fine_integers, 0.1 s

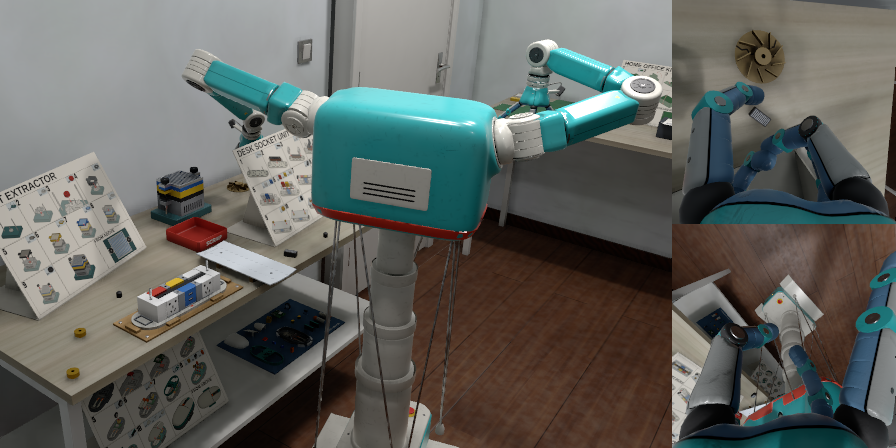R 354 -273 359, 0 0 -100, -100 0 0, 19, tips 0 -16 123, 93 0 111, 0 16 123, -96 0 108. L 387 601 128, 46 22 -86, 77 38 51, 0, tips 0 -18 99, 33 0 123, 0 -19 87, -33 0 124. Base. Camera -1626 -364 912, 87 28 -41, 33 -94 4
35416,-27323,35905,22244,-22174,31,1879,0,-1610,12311,9312,0,11129,0,1609,12304,-9630,0,10831,38705,60120,12798,14737,23638,6455,0,0,-1764,9850,3276,0,12332,0,-1942,8725,-3342,0,12359,0,0,0

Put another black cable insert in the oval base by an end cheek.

35402,-27323,35913,22241,-22172,33,1888,0,-1617,12310,9640,0,10812,0,1586,12308,-9589,0,10877,38441,59882,9172,14744,23633,6495,0,0,-2186,8987,3283,0,12326,0,-1928,9077,-3312,0,12353,0,0,0
